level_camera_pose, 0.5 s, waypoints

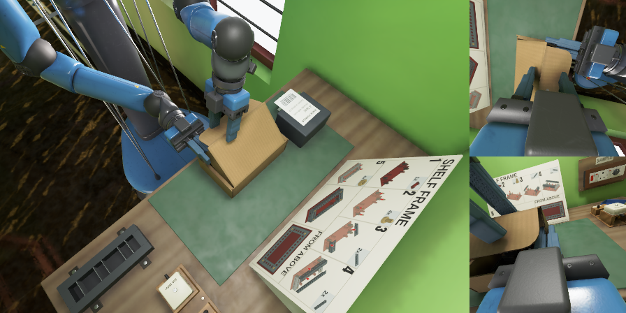R -63 617 296, 67 0 -74, -74 4 -67, 6. L -25 563 346, -11 95 -28, -69 13 71, 50. Base. Camera 730, 1 90 43, 100 -1 0
R484654324567500426426504433006 L494641336489595472431513571050 B500500500

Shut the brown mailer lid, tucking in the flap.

R483654326567500426426504433021
